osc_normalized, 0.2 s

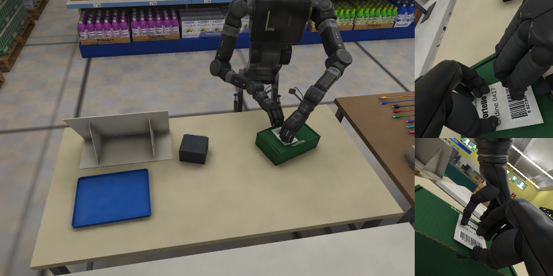R 557 -27 883, 57 29 -77, 68 35 64, 16, tips 15 31 125, 21 62 126, 4 62 125, -12 63 122, -27 65 109. L 625 5 873, 1 -1 -100, -65 76 -1, 38, tips 15 -18 124, 21 -71 126, 4 -72 125, -13 -72 122, -27 -73 109. Base. Camera 1627 -372 1843, -71 0 -71, -2 100 2

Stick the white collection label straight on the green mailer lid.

[-0.077, -0.044, 0.016, 0.000, 0.000, 0.000, 0.41, 0.001, -0.050, 0.000, 0.000, 0.050, 0.000, 0.000, 0.053, 0.006, 0.000, 0.055, -0.001, 0.002, 0.051, 0.000, -0.002, 0.001, 0.073, 0.000, 0.000, 0.000, -0.02, 0.006, 0.016, 0.002, 0.000, -0.031, -0.007, -0.009, -0.024, -0.002, 0.000, -0.025, 0.000, 0.000, -0.026, 0.000, 0.000, 0.000, 0.000]
